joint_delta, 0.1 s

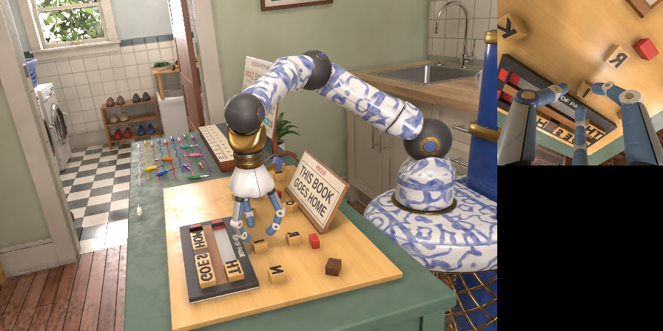R joints 28 54 77 87 -54 84 -45, 520 125 60, 1 -5 -100, -14 99 -6, 42, tips 0 -29 147, 25 15 147, -25 15 147. Torso joints 413. Base. Camera 645 862 480, -16 -92 -35, -97 21 -11

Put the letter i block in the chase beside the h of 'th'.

R504506492511494484503499t500500500i500500500m500500500 B500500500
